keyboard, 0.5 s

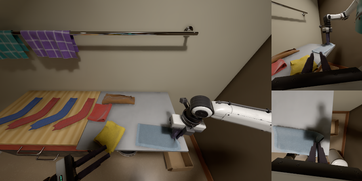R 213 511 200, -5 100 1, 99 5 -13, 7. L -133 468 115, 81 11 58, 58 0 -81, 26. Base. Head 0 42. Camera 1304, 0 67 74, 100 0 0

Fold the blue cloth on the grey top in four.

R> a1 r12 w1 l1 x1
